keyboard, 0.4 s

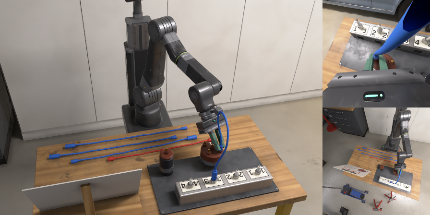R 235 922 994, 36 79 -50, -83 2 -56, 15. Base. Camera 1043, 0 59 80, 100 0 0

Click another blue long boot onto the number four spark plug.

> a1 r1 w1 z11
